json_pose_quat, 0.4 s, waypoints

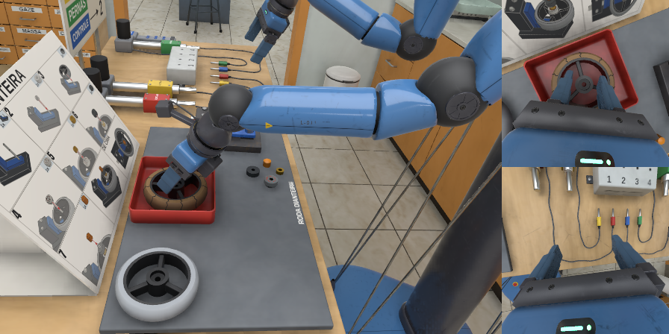R 474 -430 162, 40 -22 -89, 10 -96 28, 94. L 665 43 56, 43 -29 -86, -55 -83 0, 46. Camera 617 651 532, -13 -80 -59, -99 9 10
{"right": {"position": [0.474, -0.430, 0.162], "rotation": [0.127, 0.969, 0.077, 0.195], "gripper": 0.094}, "left": {"position": [0.665, 0.043, 0.056], "rotation": [0.078, 0.922, -0.277, 0.258], "gripper": 0.046}}

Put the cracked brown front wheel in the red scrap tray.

{"right": {"position": [0.474, -0.431, 0.163]}, "left": {"position": [0.666, 0.068, 0.080]}}
